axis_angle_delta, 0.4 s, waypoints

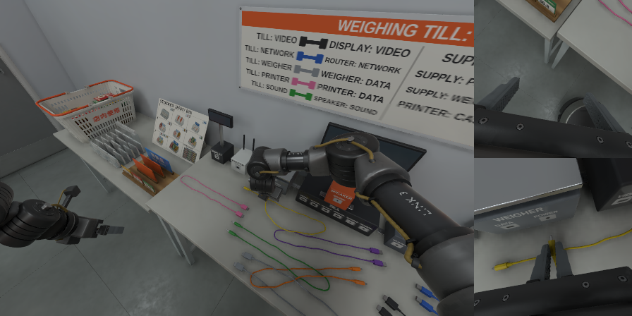R 613 -143 43, 41 -28 -87, -56 -83 0, 10. L 414 424 137, 41 -8 -91, -17 -98 0, 110. Base. Head 0 42. Camera 133 1 685, 74 0 -67, 0 -100 0

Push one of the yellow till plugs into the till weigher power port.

right position: 2.2 -1.5 0.1; rotation: 0.92 -0.22 0.33 0.1; gripper: 0.0
left position: 0.0 -0.1 0.0
base: 0.0 0.0 0.0
